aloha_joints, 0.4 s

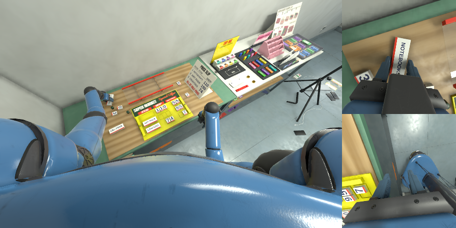R joints 0 -4 109 0 -106 -121, 410 -215 889, 0 0 -100, -86 -51 0, 47. L joints 35 40 37 12 -60 -37, 613 544 851, 34 2 -94, 5 -100 0, 46. Torso joints 762. Base. Camera 93 2 1667, 44 1 -90, 3 -100 0
[0.617, 0.690, 0.652, 0.209, -1.054, -0.648, 0.48, -0.001, -0.064, 1.909, 0.000, -1.842, -2.106, 0.50, 0.762, 0.000, 0.000, 0.000]

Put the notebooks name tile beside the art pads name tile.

[0.617, 0.677, 0.690, 0.206, -1.078, -0.641, 0.32, -0.001, -0.064, 1.909, 0.000, -1.842, -2.106, 0.50, 0.762, 0.000, 0.000, 0.000]
